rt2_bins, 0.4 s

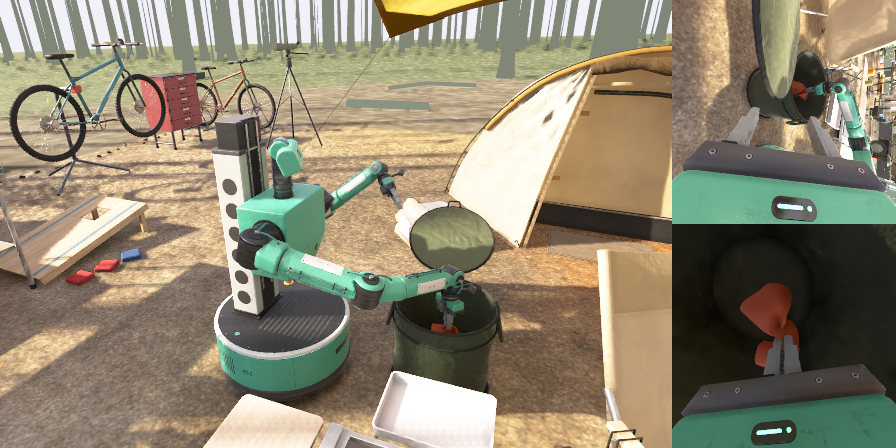R 684 81 321, 3 -7 -100, 74 -67 6, 3. L 356 530 614, 63 -47 -62, 14 -72 68, 70. Camera 846 -1299 1341, -37 84 -40, 92 40 -3

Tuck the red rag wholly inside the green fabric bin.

0 120 133 57 125 128 150 250 177 178 109 132 144 134 93
